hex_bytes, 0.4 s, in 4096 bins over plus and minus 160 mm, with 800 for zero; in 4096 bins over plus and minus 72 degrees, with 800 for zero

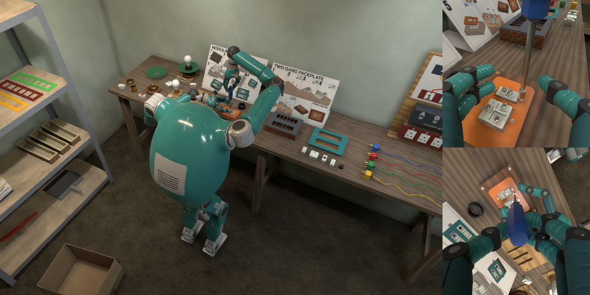R 53 1110 1500, -4 100 1, -85 -3 -53, 12, tips 0 -15 145, 12 17 146, -12 11 146. L 48 1255 1507, 94 33 -11, -12 1 -99, 50, tips 0 34 145, 12 -33 147, -12 -33 146. Base. Camera 2171, 0 73 68, 100 0 0

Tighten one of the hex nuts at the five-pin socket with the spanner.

8578137FE7F081E2D2FFF80080080080080080080080080080E81A8418008008009A3800800800800800800800800800800800800
